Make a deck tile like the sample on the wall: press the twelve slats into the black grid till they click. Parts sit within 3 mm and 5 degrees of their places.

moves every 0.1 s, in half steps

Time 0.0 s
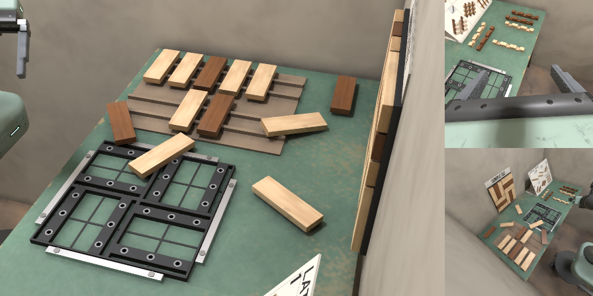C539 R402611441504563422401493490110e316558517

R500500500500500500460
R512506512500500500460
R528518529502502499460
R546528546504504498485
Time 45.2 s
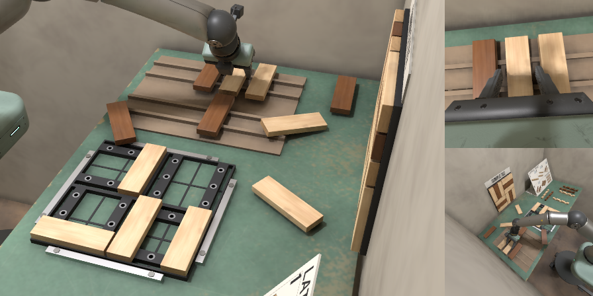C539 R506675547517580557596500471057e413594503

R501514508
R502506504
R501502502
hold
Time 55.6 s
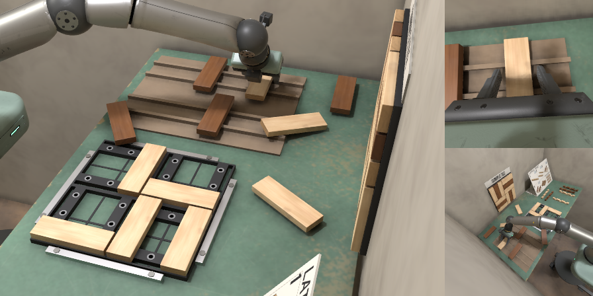C539 R523677544518579559596500471048e424613505

R500500500500500500460
R500500500500500500490
R500498500500500500490
R500484500500500500490
R500468500
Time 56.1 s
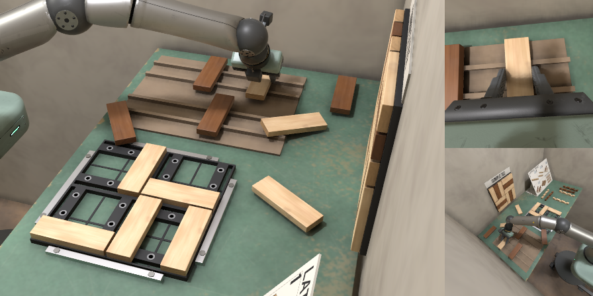C539 R523676544518579559596500471045e424612505

R500450500
R500444500
R498462501
R500486500
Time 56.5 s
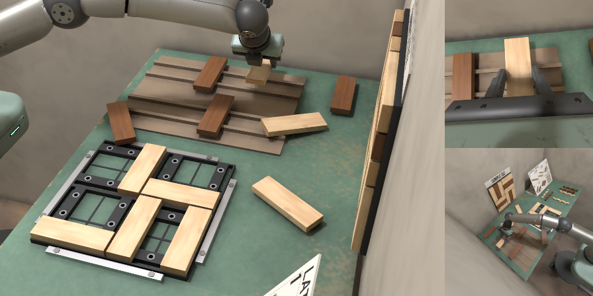C539 R523666544518579559596500471045e422609505

hold
hold
R481500476500510500500
R458500448500522500500
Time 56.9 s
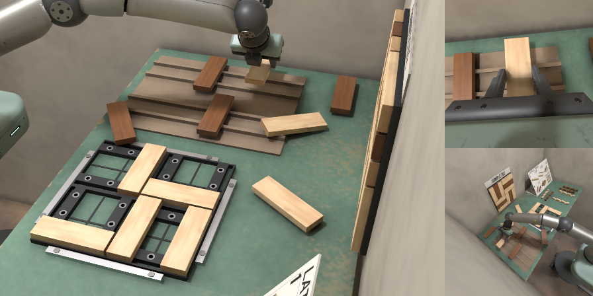C539 R521666542519579558595500468045e420605505

R443496427500532500500
R435502419498536501500e425404467
R430500412498536501500e423414468
R428500413501536502500
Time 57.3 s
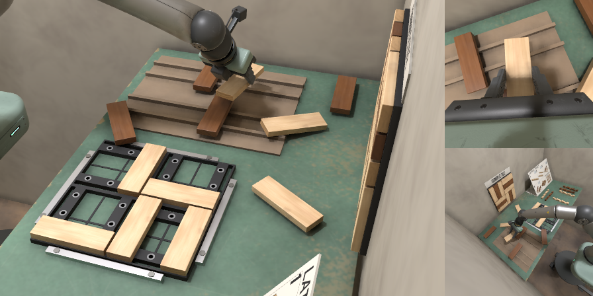C539 R508666524535579551583499444045e404584498

R432502416501538502500
R430502412498538501500
R430500412498536501500
R430502412501536502500
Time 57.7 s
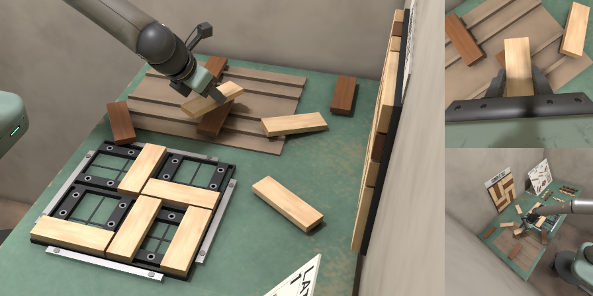C539 R492666505548579539564500423045e389571494

R431502414501538502500
R431500414500538500500
R430500412500538500500
R429502411498538501500
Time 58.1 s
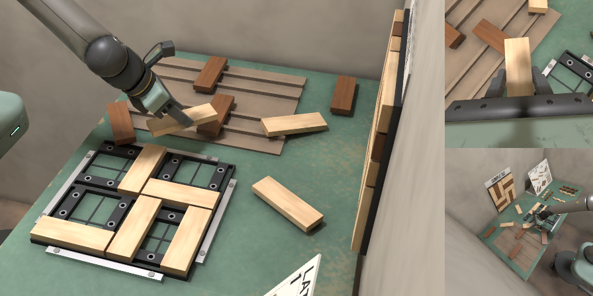C539 R477666486557578524539500408045e375564492

R430502412499538503500
R430500412501538502500
R429500411500538500500
R429502411500538500500
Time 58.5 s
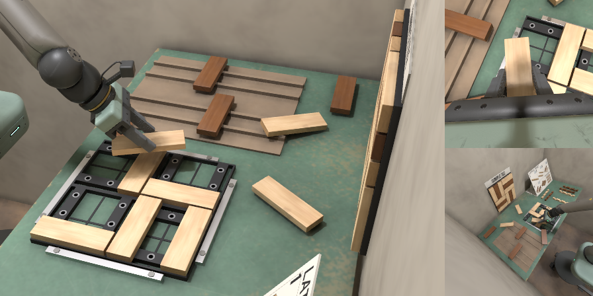C539 R461666466561579506510500401045e364560491

R430502412500538500500
R430502412498538501500
R433506420498534501500
R445516432500530500500
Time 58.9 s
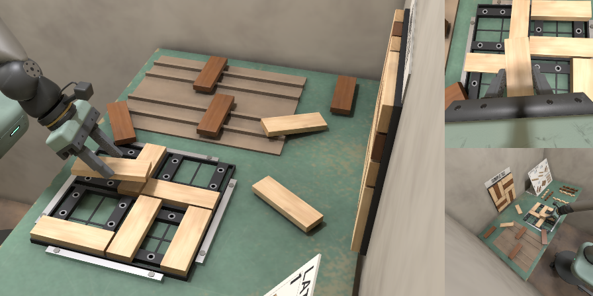C539 R445667447561579489482500402045e356558491

R466528456500522500500
R485534480500512500500
R493524494501506502500
R497508499
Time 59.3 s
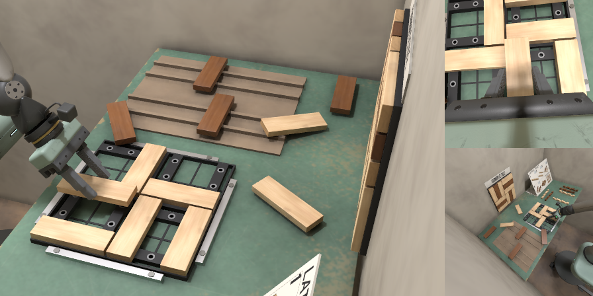C539 R440673441559579482471500404045e359559488

hold
hold
R501506502497500499500
R501514502
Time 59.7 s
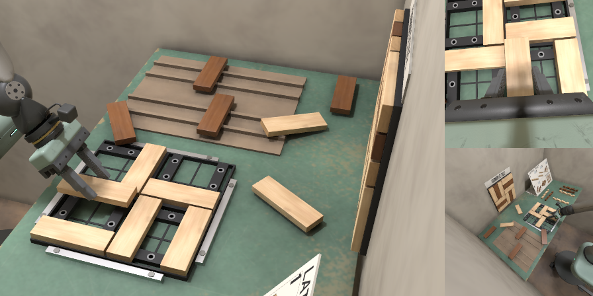C539 R440673441559579482471500404045e359559488

R500516500
R500516500
R500516500
R500518500
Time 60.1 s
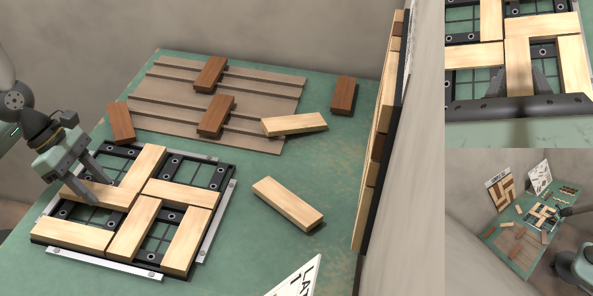C539 R440677441559579482471499404045e362560487

R500516500
R500514500
R500512500
hold
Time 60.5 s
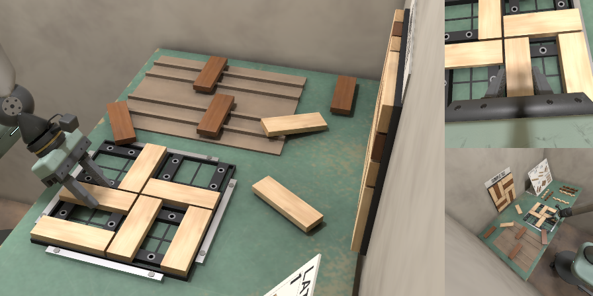C539 R440678441560578481471500404045e364560487

hold
R501508502
R501504502501500502514
R501502502501500502512
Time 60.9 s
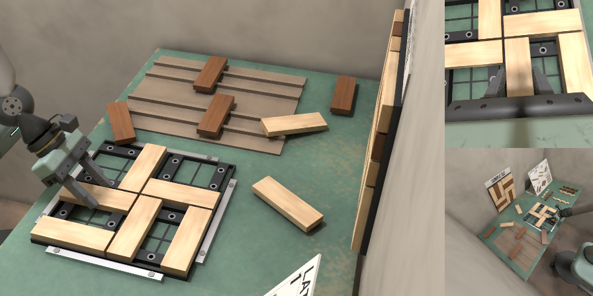C539 R440679441560578482471500404059e364560487

hold
hold
R500496500501500502505
R499470503500498500500
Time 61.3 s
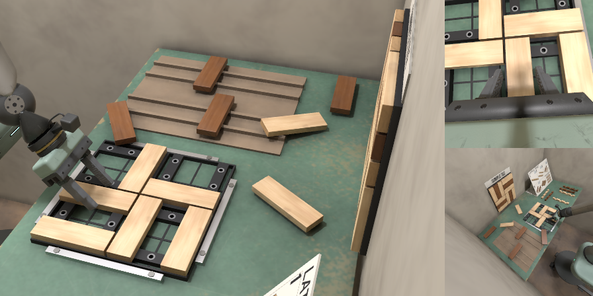C539 R441678441559579482471500404062e363560487

R501442508502494499500
R527434523502488499500
R562444539503482501500
R585464551504480500500
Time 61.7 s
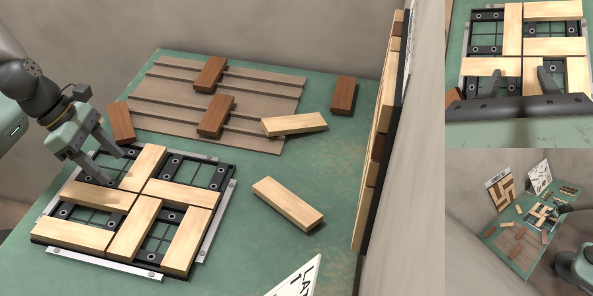C539 R450665448561579489481501402062e357558491

R592484552504480500500
R598492556504480500500
R599492558504480498500
R598490556504480498500
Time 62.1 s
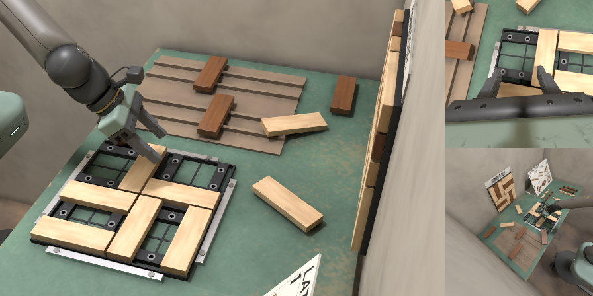C539 R471663460561579501496504400062e368561490

R597490554504480500500
R597492554503480501500
R595492555502480499500
R595492555504480498500
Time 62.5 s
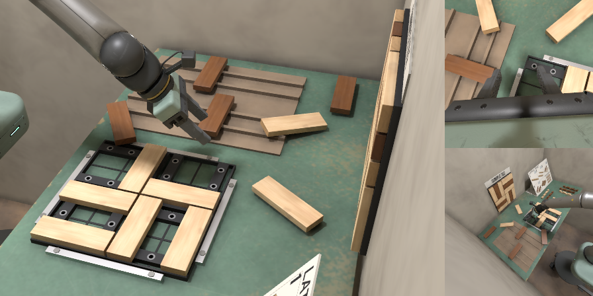C539 R492661472560579513512507401062e382568491

R597492554504480500500
R597492554504482500500
R595494555504482500500
R592504552504480498500
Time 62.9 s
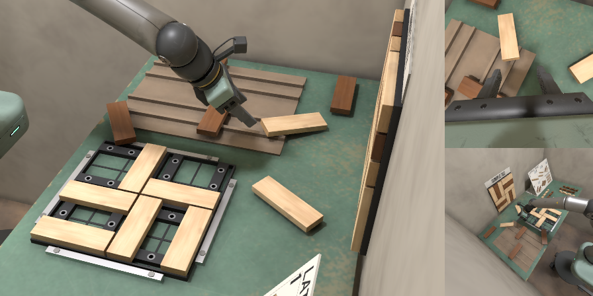C539 R514660484556579524526510404062e398578493

R587514550502482499500
R572522541503484501500
R554526534502488499500
R529516516502494499500
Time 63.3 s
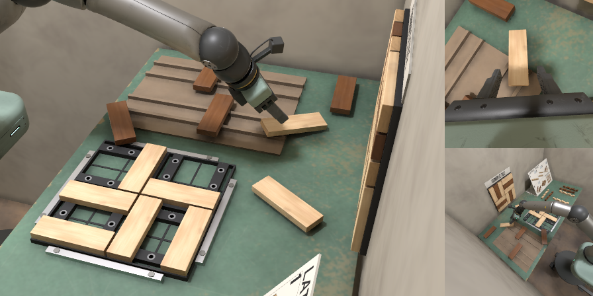C539 R528665493553579531536512408062e411592494

hold
hold
hold
R522522510499504498500
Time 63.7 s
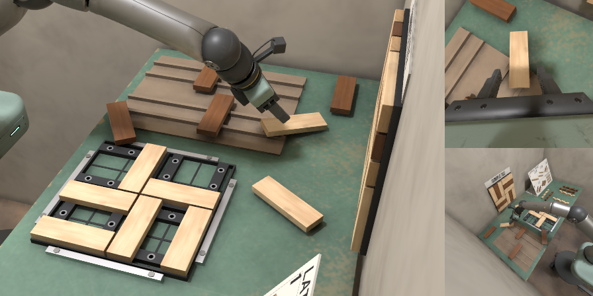C539 R529665493553579531536512408062e412593493

R542544521497508499500
R545552524498508501500
R536542519
R526534511
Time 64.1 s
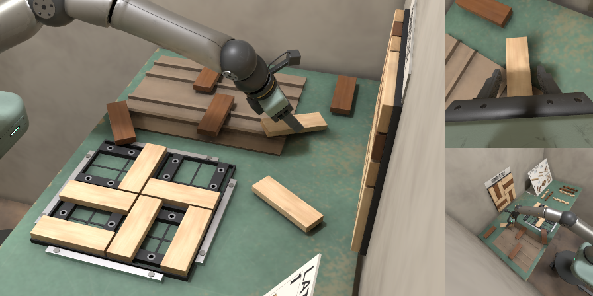C539 R538675497554580528532511406062e419604497

R517524510
R509512507
R505508502
hold
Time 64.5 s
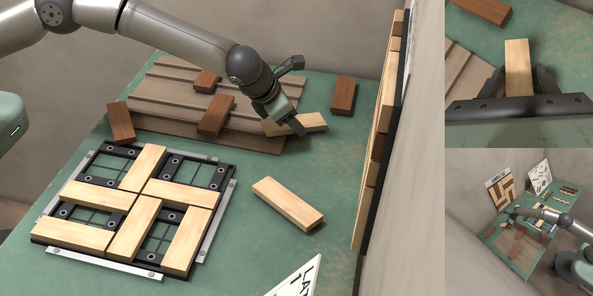C539 R540678498554579528532511406062e422608497

hold
R500500500500502500460
R500500500500502500460
R499500503498500501460
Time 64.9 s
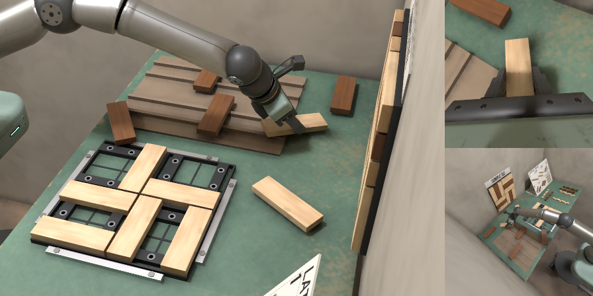C539 R540678498554579527531511406045e422608497

R500498500500498500490
R500496500500500500490
R499484498500500500490
R499466503
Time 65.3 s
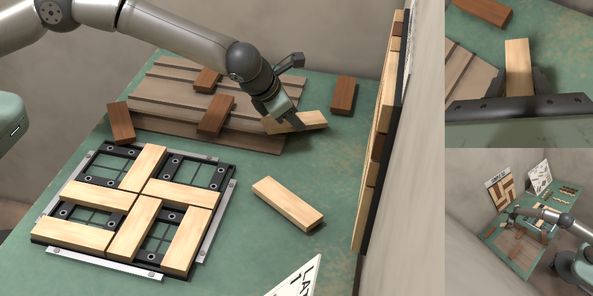C539 R539675499554580527532511406045e421607498

R499448498
R500442500
R500462500
R500486500
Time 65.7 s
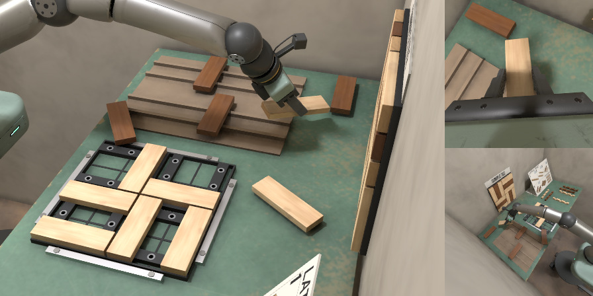C539 R539666498554580527532511406045e420605498

hold
hold
R476500484499508498500e477462497
R450500469498518496500e454426498
R429496456498524494500
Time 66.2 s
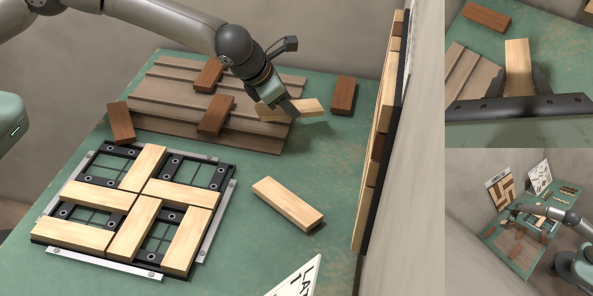C539 R534666495557579523526510404045e415596498

R420502451496528495500
R413502448496528495500
R412500446496528495500
R412502446494530496500
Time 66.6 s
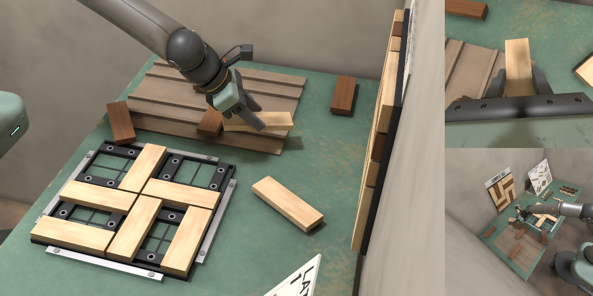C539 R516666484564576508505506400045e400579498

R413502448494530496500
R413500448494528496500
R416502445495528498500
R424508454497526497500
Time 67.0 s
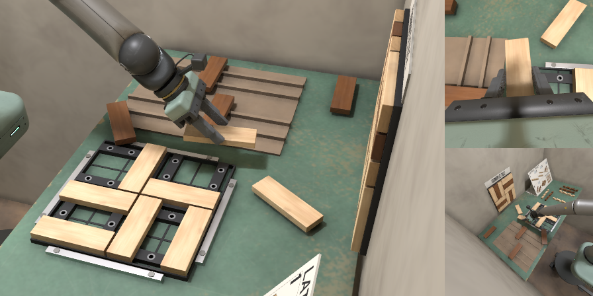C539 R496666472567574490483502401045e387569498

R438514461497522497500
R460524473497514499500
R480532489497508499500
R494522496
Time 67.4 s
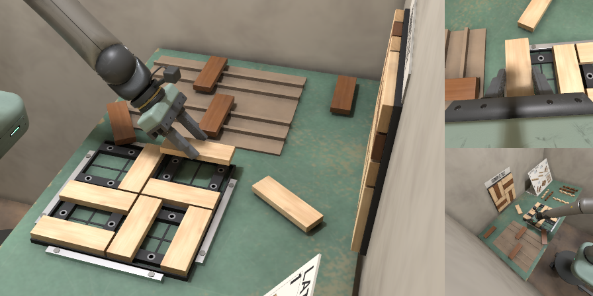C539 R487671466566572480471500404045e382567492

R500506500
hold
hold
R500512500502502499500
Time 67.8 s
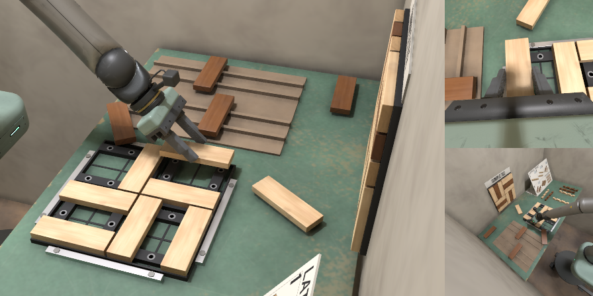C539 R486672466566572480471500404045e383568491

R500522500
R500520500
R500514500
R500516500
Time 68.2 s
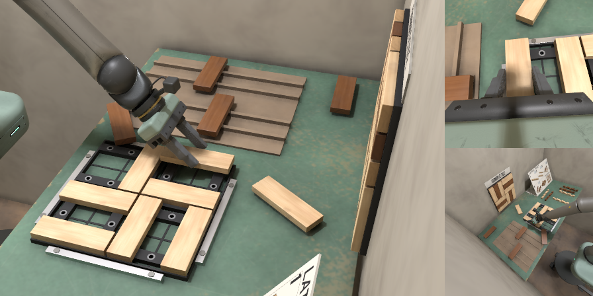C539 R486676466566572480470501405045e384569487

R500518500
R500516500
R500514500
R500512500
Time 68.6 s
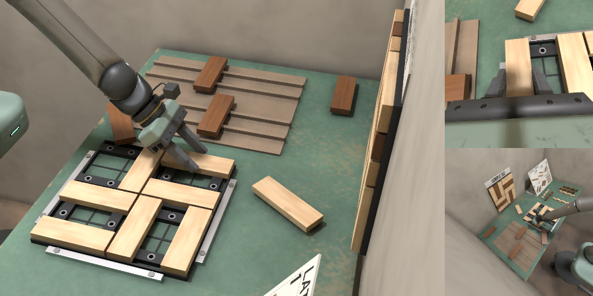C539 R487678466567572480470501404045e385571484

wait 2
R500506500
R500502500500502500514
R500502500500502500512
hold
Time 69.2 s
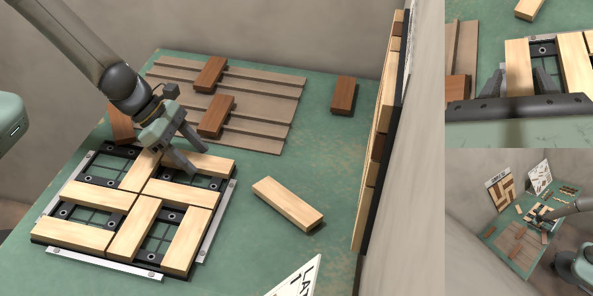C539 R487679466567572480470501405057e385571484

hold
R498494501500500500505
R493470503500504500500
R482446510497512499500
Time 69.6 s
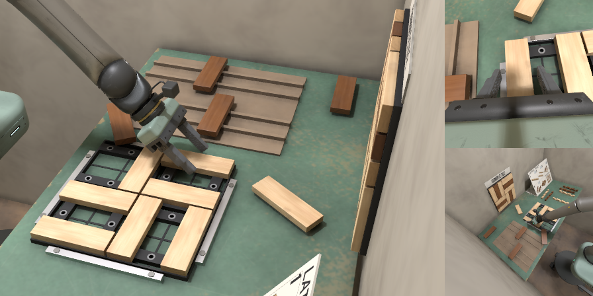C539 R486676466566572479468501405062e384569487

R469440529497522497500
R455448541498532494500e450470582
R442462553498536494500e448476552
R435478556497538499500
